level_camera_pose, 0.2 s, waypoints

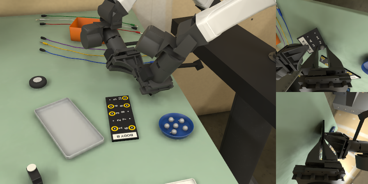R 36 528 783, 46 50 -73, 40 -86 -33, 5. L 63 538 732, -41 85 32, 40 48 -78, 26. Camera 563, 2 60 80, 100 -3 0
R509632446546550427540414467005 L516635433459585532540548422026

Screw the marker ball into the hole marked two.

R509632446546550427540415467000 L517636433461586531569550448023
